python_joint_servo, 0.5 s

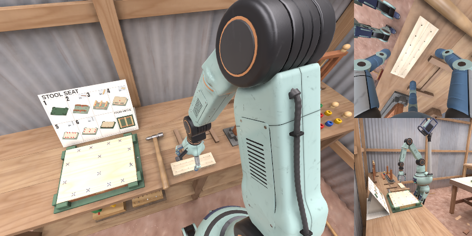R joints -6 25 136 -2 15 7, 327 35 885, 0 0 -100, 100 1 0, 105, tips 0 -61 147, 52 30 147, -52 30 147. Torso joints 308. Base. Head -16 51. Camera 42 189 1555, 61 -18 -78, -28 -96 0
arm.servo_j([-0.101, 0.432, 2.366, -0.029, 0.256, 0.124])
arm.gripper.move(0.105)
arm.move_thumb(0.000, -0.061, 0.147)
arm.move_index(0.052, 0.030, 0.147)
arm.move_middle(-0.052, 0.030, 0.147)
torso.move(0.308)
base.move(0.000, 0.000, 0.000)
head.move(-0.284, 0.887)

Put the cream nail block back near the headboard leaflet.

arm.servo_j([-0.052, 0.550, 2.307, -0.024, 0.195, 0.071])
arm.move_thumb(0.000, -0.060, 0.146)
arm.move_index(0.053, 0.030, 0.147)
arm.move_middle(-0.053, 0.030, 0.147)
